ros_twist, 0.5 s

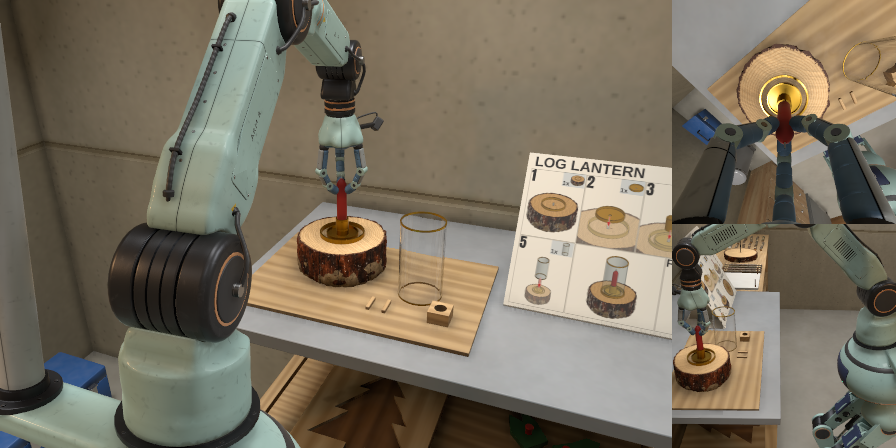R 561 56 195, 0 -1 -100, -91 -42 0, 15, tips 0 -15 146, 14 8 147, -14 8 147. Base. Camera -477 -376 642, 83 36 -43, 39 -92 -2

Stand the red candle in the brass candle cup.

twist: {linear: {x: 0.000, y: 0.000, z: -0.025}, angular: {x: 0.00, y: 0.00, z: 0.00}}
gripper: {position: 0.001}
thumb: {thumb_x: 0.000, thumb_y: -0.015, thumb_z: 0.009}
index: {index_x: 0.020, index_y: 0.013, index_z: 0.013}
middle: {middle_x: -0.020, middle_y: 0.013, middle_z: 0.013}
cmd_vel: {linear: {x: 0.000, y: 0.000}, angular: {z: 0.000}}
